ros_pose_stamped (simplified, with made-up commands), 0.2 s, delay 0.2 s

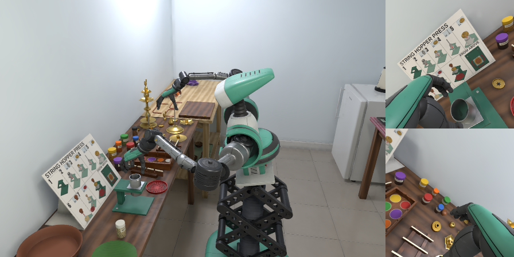R 515 -338 1066, 0 0 -100, 100 0 0, 96, tips 15 -12 123, 21 106 124, 4 106 125, -13 107 122, -28 104 102. L 541 263 980, 2 -2 -100, -100 2 -2, 62, tips 15 -7 125, 24 -84 126, 6 -84 126, -10 -42 59, -22 -40 53. Base. Camera 87 1462 1748, 14 -90 -41, -99 -15 0
right_pose: {position: {x: 0.5154, y: -0.3384, z: 1.0663}, orientation: {x: -0.707, y: -0.707, z: 0.000, w: 0.000}}
right_gripper: {position: 0.0960}
right_thumb: {thumb_x: 0.0149, thumb_y: -0.0120, thumb_z: 0.1231}
right_index: {index_x: 0.0211, index_y: 0.1056, index_z: 0.1242}
right_middle: {middle_x: 0.0039, middle_y: 0.1063, middle_z: 0.1253}
right_ring: {ring_x: -0.0126, ring_y: 0.1067, ring_z: 0.1216}
right_little: {little_x: -0.0281, little_y: 0.1044, little_z: 0.1022}
left_pose: {position: {x: 0.5414, y: 0.2632, z: 0.9804}, orientation: {x: -0.699, y: 0.715, z: -0.015, w: 0.001}}
left_gripper: {position: 0.0619}
left_thumb: {thumb_x: 0.0147, thumb_y: -0.0070, thumb_z: 0.1248}
left_index: {index_x: 0.0242, index_y: -0.0841, index_z: 0.1257}
left_middle: {middle_x: 0.0058, middle_y: -0.0836, middle_z: 0.1257}
left_ring: {ring_x: -0.0102, ring_y: -0.0419, ring_z: 0.0588}
left_little: {little_x: -0.0218, little_y: -0.0405, little_z: 0.0533}
base: {forward: 0.0000, left: 0.0000, turn_left: 0.000}

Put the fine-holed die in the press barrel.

right_pose: {position: {x: 0.5155, y: -0.3383, z: 1.0664}, orientation: {x: -0.707, y: -0.707, z: 0.000, w: 0.000}}
left_pose: {position: {x: 0.5405, y: 0.2627, z: 1.0316}, orientation: {x: -0.699, y: 0.715, z: -0.014, w: 0.002}}
left_gripper: {position: 0.0686}
left_thumb: {thumb_x: 0.0147, thumb_y: -0.0050, thumb_z: 0.1248}
left_index: {index_x: 0.0242, index_y: -0.0887, index_z: 0.1256}
left_middle: {middle_x: 0.0057, middle_y: -0.0885, middle_z: 0.1257}
left_ring: {ring_x: -0.0102, ring_y: -0.0407, ring_z: 0.0645}
left_little: {little_x: -0.0216, little_y: -0.0399, little_z: 0.0571}
